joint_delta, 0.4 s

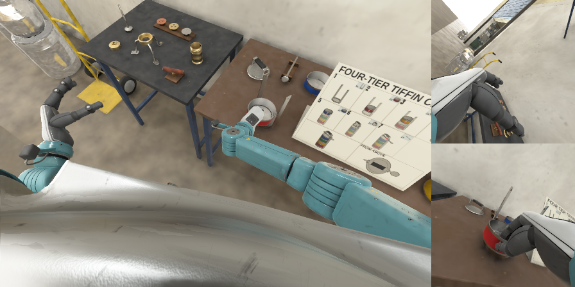R joints 40 -4 -85 51 -26 -76 126, 524 -25 66, 49 -3 -87, 73 -53 42, 0, tips 15 40 124, 21 54 125, 4 52 126. L joints -45 14 25 125 35 11 85, 323 412 316, 91 -41 8, -41 -91 -2, 96, tips 15 12 123, 21 -106 124, 4 -106 125. Torso joints 455. Base. Camera 89 14 691, 43 10 -90, 23 -97 0

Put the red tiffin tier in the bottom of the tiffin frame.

R512498506423492568522500t500515494i499489495m500494497 L499501500499500501501500 B500500500
